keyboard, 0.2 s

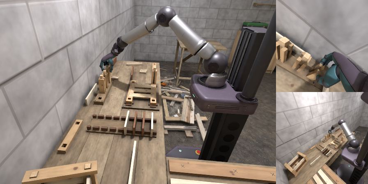R -210 490 1121, 0 100 0, -100 0 9, 32, tips 15 23 124, 24 70 125, 6 70 125, -10 40 64, -21 39 58. Base. Camera 606, 1 51 86, 100 -3 0

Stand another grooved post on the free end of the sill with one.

> x16 thumb 0 1 0 index -1 -2 -1 middle 0 -1 -1 ring 0 0 -2 little 0 1 -1
